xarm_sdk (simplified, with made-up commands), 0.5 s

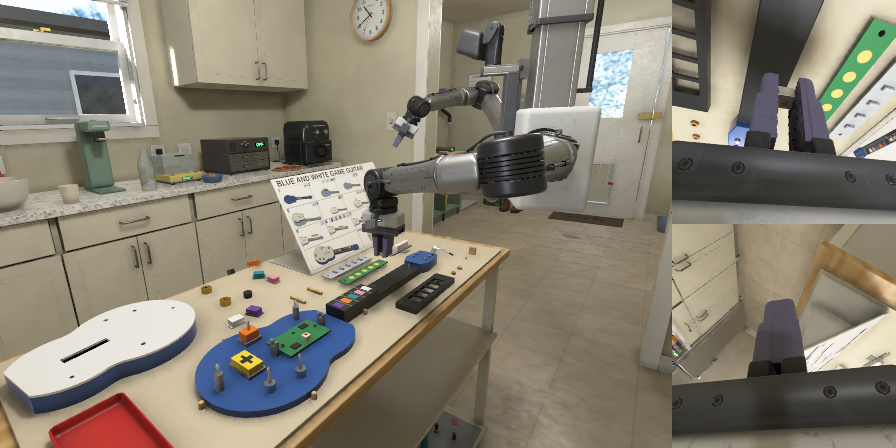R 481 -366 332, 52 0 -85, -85 0 -52, 0. L 426 371 115, 0 -1 -100, 95 -30 0, 13. Base. Camera 298 1249 436, 26 -93 -27, -96 -27 -3
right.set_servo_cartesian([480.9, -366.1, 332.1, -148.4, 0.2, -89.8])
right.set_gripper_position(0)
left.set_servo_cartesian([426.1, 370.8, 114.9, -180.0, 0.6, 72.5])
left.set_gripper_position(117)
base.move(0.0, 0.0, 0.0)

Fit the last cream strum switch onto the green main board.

right.set_servo_cartesian([481.0, -366.0, 332.4, -148.4, 0.2, -89.9])
left.set_servo_cartesian([481.2, 479.1, 121.8, -180.4, 0.0, 69.9])
left.set_gripper_position(0)
